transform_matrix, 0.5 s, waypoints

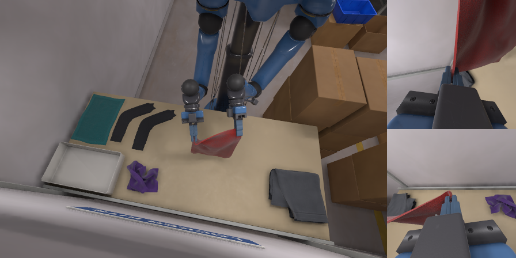R 608 -245 422, 83 15 -53, 15 -99 -5, 4. L 562 -46 422, 80 18 -58, -56 -13 -82, 7. Base. Camera 909 -224 1186, -41 -3 -91, -9 100 0
right matrix: 0.532 0.149 0.834 0.608 0.037 -0.988 0.153 -0.245 0.846 -0.050 -0.531 0.422; gripper: 0.004
left matrix: 0.221 -0.562 0.797 0.562 -0.975 -0.127 0.181 -0.046 0.000 -0.817 -0.576 0.422; gripper: 0.007
base: 0.000 0.000 0.000

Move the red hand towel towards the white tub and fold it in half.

right matrix: 0.526 0.141 0.839 0.607 0.036 -0.989 0.143 -0.244 0.850 -0.045 -0.526 0.422; gripper: 0.000
left matrix: 0.221 -0.561 0.797 0.562 -0.975 -0.127 0.181 -0.045 -0.001 -0.818 -0.576 0.422; gripper: 0.005
